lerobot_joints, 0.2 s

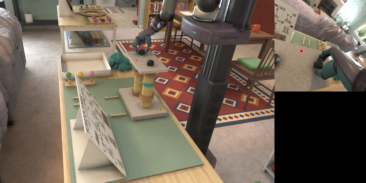R joints -26 51 -36 143 -12 -42 45, 367 -71 313, -1 0 -100, 91 -41 -1, 28, tips 17 25 124, 24 69 125, 6 67 125, -10 43 56, -22 42 51. Torso joints 953. Base. Camera 795 1062 773, -30 -81 -51, -95 31 8
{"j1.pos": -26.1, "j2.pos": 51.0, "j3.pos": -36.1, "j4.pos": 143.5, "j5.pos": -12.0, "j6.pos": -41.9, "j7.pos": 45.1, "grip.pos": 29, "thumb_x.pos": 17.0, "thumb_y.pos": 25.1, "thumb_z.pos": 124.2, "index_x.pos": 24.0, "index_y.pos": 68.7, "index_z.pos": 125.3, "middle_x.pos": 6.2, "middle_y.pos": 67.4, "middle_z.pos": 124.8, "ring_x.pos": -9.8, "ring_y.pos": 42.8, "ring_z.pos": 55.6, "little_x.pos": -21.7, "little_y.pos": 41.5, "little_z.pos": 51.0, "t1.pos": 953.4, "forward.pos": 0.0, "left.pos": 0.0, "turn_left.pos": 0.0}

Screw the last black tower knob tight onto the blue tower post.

{"j1.pos": -44.8, "j2.pos": 53.2, "j3.pos": -40.7, "j4.pos": 137.7, "j5.pos": 23.4, "j6.pos": -11.7, "j7.pos": 55.6, "grip.pos": 13, "thumb_x.pos": 18.0, "thumb_y.pos": 44.0, "thumb_z.pos": 119.0, "index_x.pos": 22.3, "index_y.pos": 60.7, "index_z.pos": 122.5, "middle_x.pos": 6.0, "middle_y.pos": 60.1, "middle_z.pos": 121.8, "ring_x.pos": -9.9, "ring_y.pos": 43.1, "ring_z.pos": 55.3, "little_x.pos": -21.0, "little_y.pos": 40.7, "little_z.pos": 51.7, "t1.pos": 953.6, "forward.pos": -0.2, "left.pos": -0.1, "turn_left.pos": 0.0}
